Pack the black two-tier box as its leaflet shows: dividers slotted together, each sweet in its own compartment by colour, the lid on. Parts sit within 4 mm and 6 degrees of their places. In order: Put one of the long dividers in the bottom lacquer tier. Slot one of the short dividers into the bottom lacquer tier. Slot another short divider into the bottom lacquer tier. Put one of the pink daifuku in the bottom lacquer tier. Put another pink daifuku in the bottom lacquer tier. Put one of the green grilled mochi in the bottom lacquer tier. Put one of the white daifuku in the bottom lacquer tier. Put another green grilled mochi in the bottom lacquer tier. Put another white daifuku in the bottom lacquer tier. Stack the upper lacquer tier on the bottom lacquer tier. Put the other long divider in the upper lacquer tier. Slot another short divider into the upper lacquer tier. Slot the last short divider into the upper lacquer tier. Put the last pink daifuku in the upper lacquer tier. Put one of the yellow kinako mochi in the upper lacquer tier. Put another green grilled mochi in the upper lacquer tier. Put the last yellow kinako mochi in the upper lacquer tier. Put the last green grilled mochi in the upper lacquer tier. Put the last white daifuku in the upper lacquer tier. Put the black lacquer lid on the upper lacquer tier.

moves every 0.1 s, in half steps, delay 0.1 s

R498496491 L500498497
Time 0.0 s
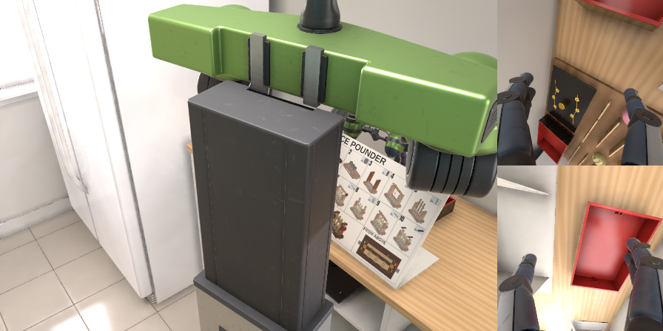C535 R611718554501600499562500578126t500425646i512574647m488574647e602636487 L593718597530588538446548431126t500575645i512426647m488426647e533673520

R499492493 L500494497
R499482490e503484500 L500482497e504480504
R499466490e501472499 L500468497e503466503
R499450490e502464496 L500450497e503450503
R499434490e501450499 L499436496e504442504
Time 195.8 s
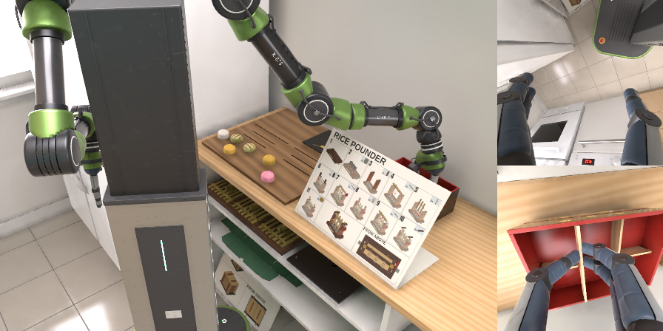C535 R632726546490598516445482582000t500493645i512508646m488508646e544649543 L380719546497597525513525404126t500575645i512426647m488426647e391640467

R499512501
R500512500
R500514500
R497514500499500501500
R497514500t500517491i500484492m500484492
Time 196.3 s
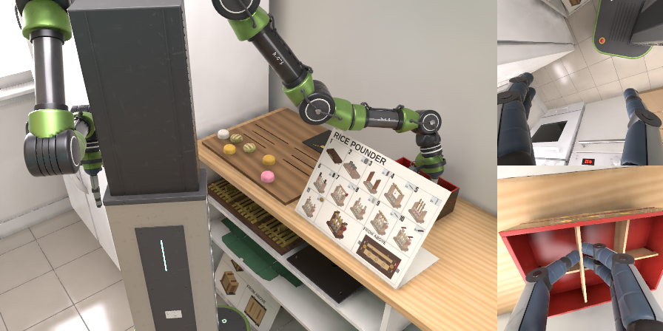C535 R632728546490598516445482582000t500493645i512508646m488508646e545649543 L380719546497597525513525404126t500575645i512426647m488426647e391640467

Rt500507497i500494497m500494497
Rt500499500i500501500m500501500
Rt500498500i500502500m500502500
Rt500497500i500503500m500503500
Rt500496500i500504500m500504500
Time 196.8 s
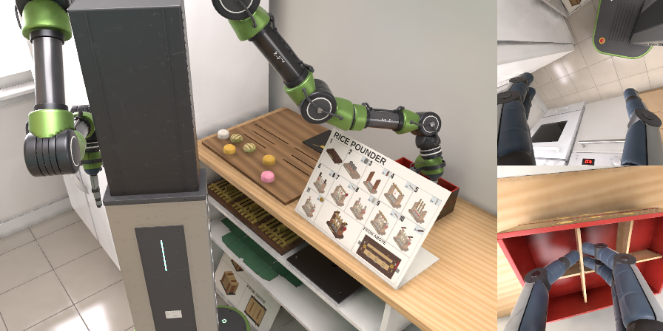C535 R632730546490598515445482582003t500490645i512510646m488511646e546648544 L380719546497597525513525404126t500575645i512426647m488426647e391640467

hold
Rt500497500i500502500m500502500
Rt500498500
Rt500498500
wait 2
R499488501
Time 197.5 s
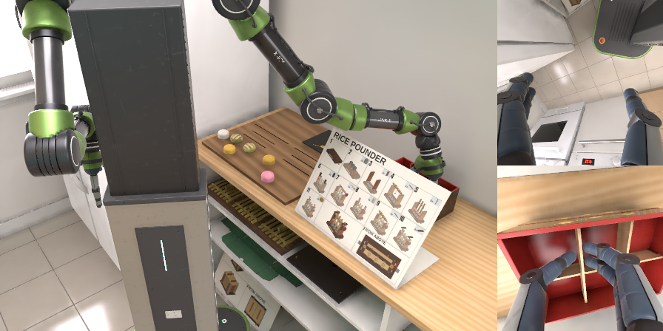C535 R632730546490598515445482582011t500485645i512513646m488513646e546648544 L380719546497597525513525404126t500575645i512426647m488426647e391640467

R499476501
R500454500
R496434501t500495500i500505500m500505500
R481410515499498499500t500487500i500513500m500513500
R459394532496492498500t500479500i500521500m500521500
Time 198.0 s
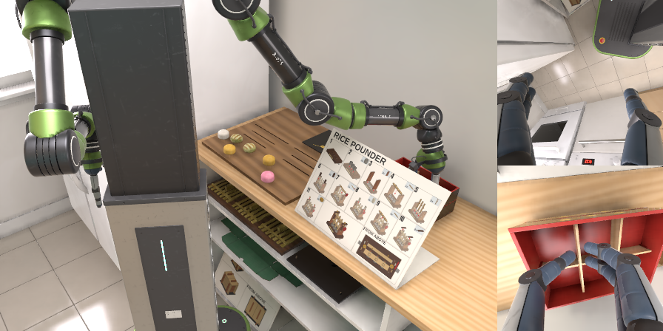C535 R632721546490598515445482582019t500481645i512517646m488517646e543650544 L380719546497597525513525404126t500575645i512426647m488426647e391640467

R425398557493488498500i500518500
R396410576492482497500m500512500
R377424588490480498500t500496500
R367432594489478497500
R362438595489476497500
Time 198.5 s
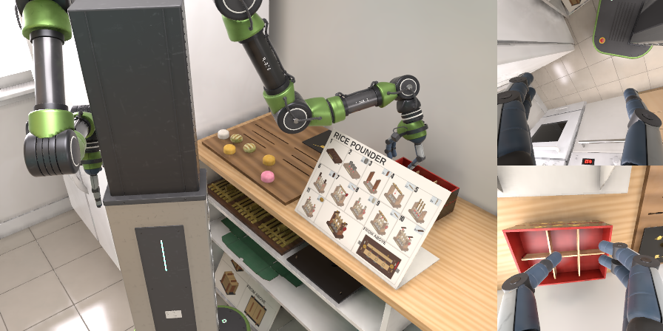C535 R613703560492599508436489576054t500464645i512535646m488535646e524659547 L380719546497597525513525404126t500575645i512426647m488426647e390640466

R360446595489476497500
R357456595490476498500
R354466595490476498500
R350482591492476497500
R346496583492478497500
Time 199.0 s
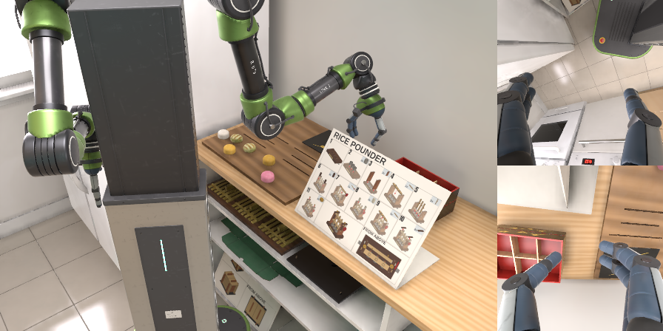C535 R589695577494600500425496566055t500464645i512535646m488535646e509663547 L380719546497597525513525404126t500575645i512426647m488426647e390640466

R342516573493478495500
R340532565493480495500
R339550552496480496500
R341564539496480496500
R346578524499482496500
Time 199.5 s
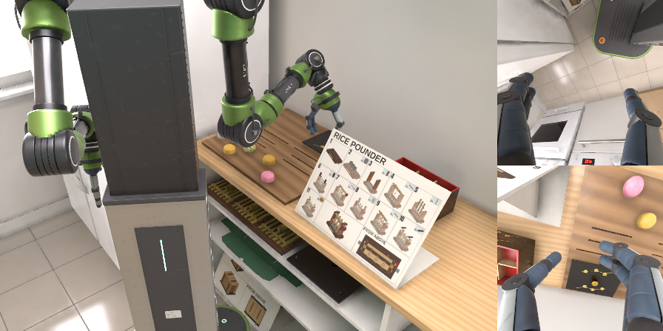C535 R555701591499600494416503554055t500464645i512535646m488535646e490665536 L380719546497597525513525404126t500575645i512426647m488426647e390640466

R351590511500484497500
R356602499503484500500
R362608491506486500500
R372608481508486503500
R385602478508488503500
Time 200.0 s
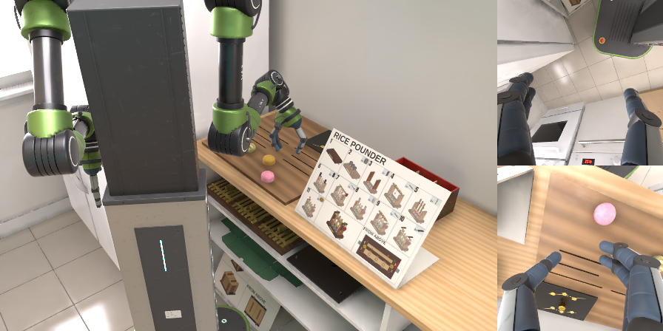C535 R527720592502600496411504545055t500464645i512535646m488535646e487663519 L380719546497597525513525404126t500575645i512426647m488426647e390640466

R408584476508490503500
R432564481508492503500
R458542487
hold
hold
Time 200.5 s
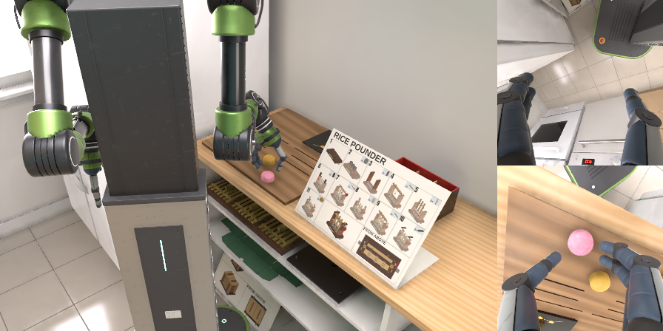C535 R514732588501600500408501540055t500464645i512535646m488535646e489661511 L380719546497597525513525404126t500575645i512426647m488426647e390640466

hold
hold
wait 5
R501516499
R502530496
R502538496
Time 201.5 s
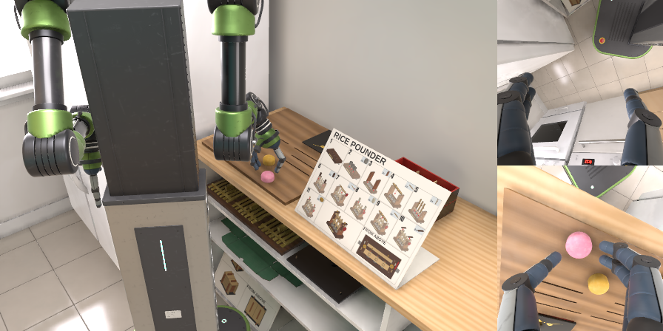C535 R514734588500600500408500540055t500464645i512535646m488535646e489661511 L380719546497597525513525404126t500575645i512426647m488426647e390640466

R500536497
R501524499
hold
hold
R500502500t500504500i500496500m500496500
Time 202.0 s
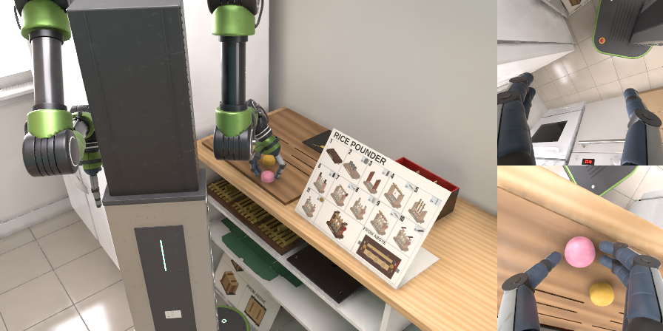C535 R514739588500600500408500540055t500464645i512535646m488535646e489661512 L380719546497597525513525404126t500575645i512426647m488426647e390640466

Rt500505500i500495500m500495500
Rt500505500
Rt500505500i500495500m500495500
Rt500505500i500495500m500495500
Rt500505500i500495500m500495500
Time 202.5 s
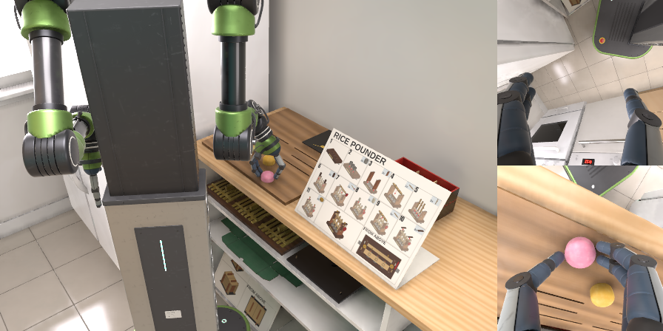C535 R514739588500600500408500540043t500470645i512530646m488530646e489661512 L380719546497597525513525404126t500575645i512426647m488426647e390640466

Rt500505500i500495500m500495500
Rt500501500i500495500m500499500
Rt500502500i500499500m500499500
Rt500505498i500497499m500496499
Rt500507498
Rt500505499
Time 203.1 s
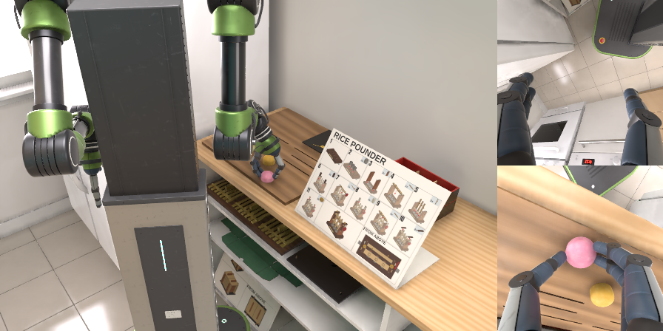C535 R514739588500600500408500540037t500473645i512527647m488527647e489661512 L380719546497597525513525404126t500575645i512426647m488426647e390640466

Ri500496499
hold
Rt500505499
hold
Rm500496499
R500498500m500495499
R500490500t500506499
R500478500
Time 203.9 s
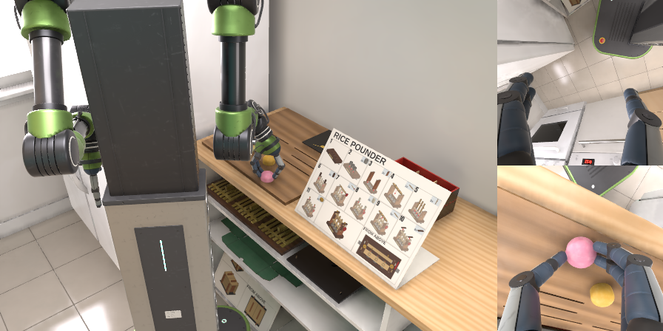C535 R514739588500600500408500540036t500473645i512526646m488527647e489661512 L380719546497597525513525404126t500575645i512426647m488426647e390640466

R503458503497500500500i500495499
R511440506496500498500
R535418517495500494500
R562402527492502491500
R589392533488504490500t500506498
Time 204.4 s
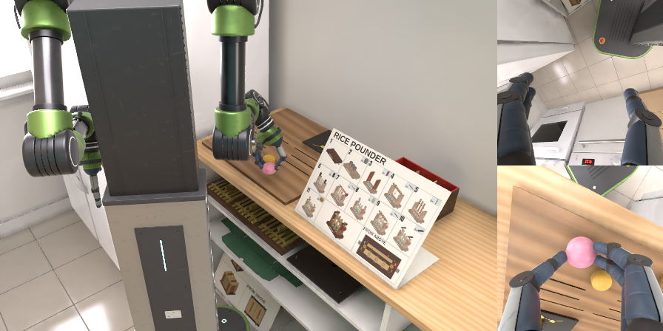C535 R518727590502600498408503540036t500473646i512526646m488527647e488661514 L380719546497597525513525404126t500575645i512426647m488426647e390640466

R609390531488504490500m500494499
R624392523489504491500
R633396512490502492500
R640406500
R648414487496496496500
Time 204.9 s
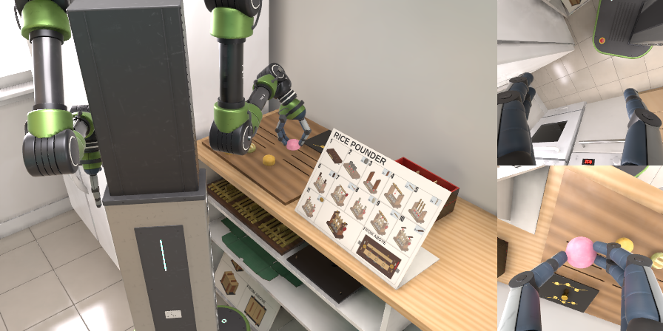C535 R542706594507599491410510542036t500473645i512526646m488527647e488664528 L380719546497597525513525404126t500575645i512426647m488426647e390640466

R653428475497492497500
R656442464499490496500
R659460452500488497500
R660476444501488499500
R659492437503488500500
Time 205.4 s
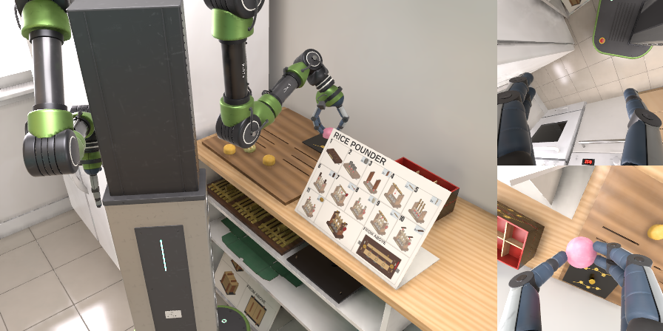C535 R572695587507599491407510536036t500473645i512526646m488527647e494665540 L380719546497597525513525404126t500575645i512426647m488426647e390640466

R658506432504488502500
R655520430506488500500
R652530427507488502500
R648538422507488502500
R647542421507488502500
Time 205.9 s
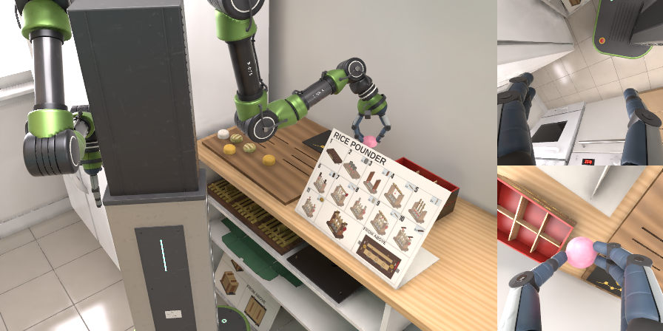C535 R600698576505600494405507529036t500473645i512526646m488527647e504664545 L380719546497597525513525404126t500575645i512426647m488426647e390640466

R644548420506490503500
R642552422506490503500
R640556422506492503500
R638558423506492503500
R631556427503492503500
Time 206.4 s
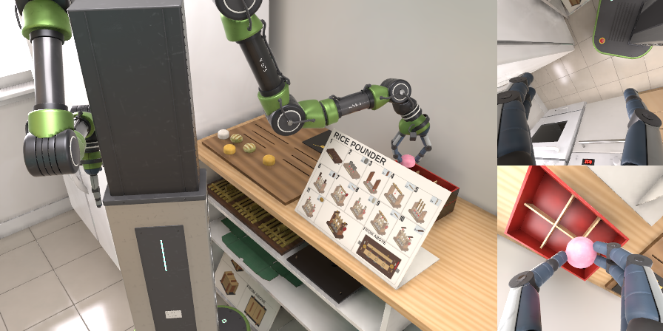C535 R629708560502600498403502523036t500473645i512526646m488527647e524659546 L380719546497597525513525404126t500575645i512426647m488426647e390640466

R619550435503492503500
R595540446
R570530461
R541518476501498499500
R519508488
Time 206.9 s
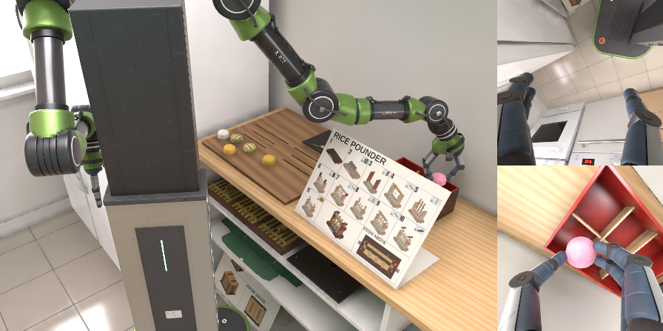C535 R650718549499600499402499519036t500473645i512526646m488527647e549646544 L380719546497597525513525404126t500575645i512426647m488426647e391640467

hold
hold
hold
hold
R497510500501500499500
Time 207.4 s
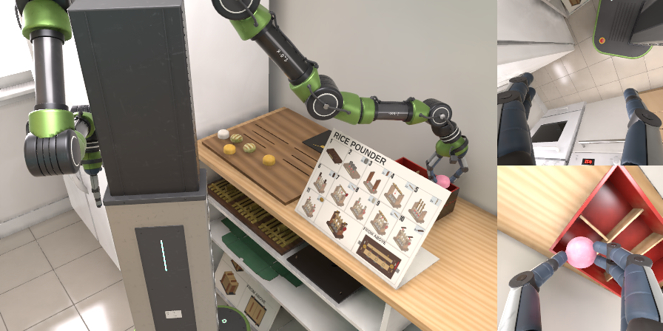C535 R651718548500600500402500518036t500473645i512526646m488527647e550645544 L380719546497597525513525404126t500575645i512426647m488426647e391640467

R496522498
R494532497
R494538497
R496534498
R497530500t500504499i500496499m500495499
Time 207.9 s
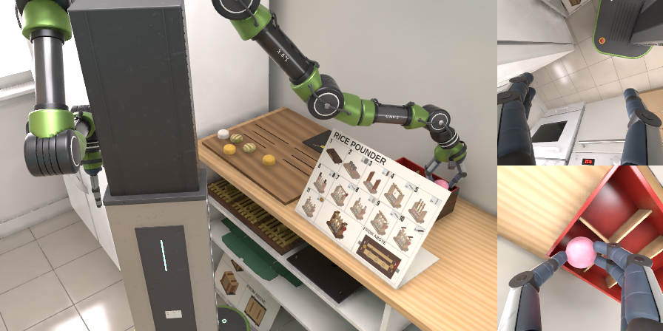C535 R651724548500600500402500518036t500473645i512526646m488527647e551644543 L380719546497597525513525404126t500575645i512426647m488426647e391640467

R499518501t500501500i500499500m500498500
Rt500499500i500501500m500501500
Rt500498500i500502500m500502500
Ri500502500m500502500
R497498500
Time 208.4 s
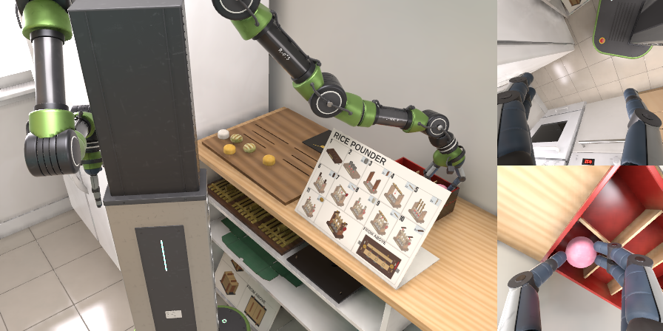C535 R651727548500600500402500518040t500471645i512528647m488529647e552643544 L380719546497597525513525404126t500575645i512426647m488426647e391640467

Rt500499500
Rt500499500
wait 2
R497498500
hold
R496496498
hold
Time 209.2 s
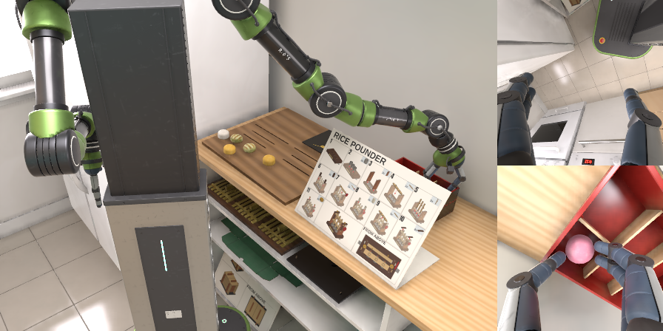C535 R651727548500600500402500518041t500470645i512529647m488529647e552643544 L380719546497597525513525404126t500575645i512426647m488426647e391640467

hold
R497498500
Ri500501500
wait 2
R497488500
R497476500t500496500i500506500m500504500
R497458500t500493500i500507500m500506500
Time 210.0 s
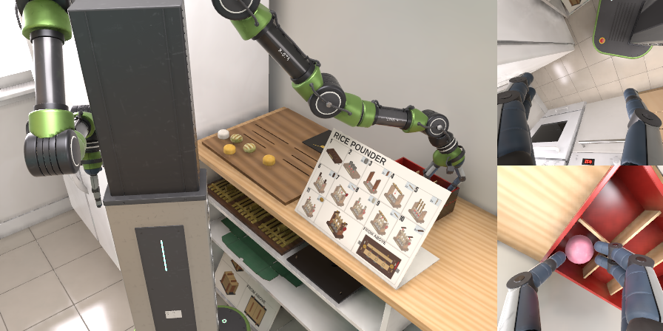C535 R651726548500600500402500518042t500470645i512529647m488529647e551644543 L380719546497597525513525404126t500575645i512426647m488426647e391640467

R493442504m500506500
R471432524499502499500
R441432548499504499500
R410444574497506500500
R387460589497508500500
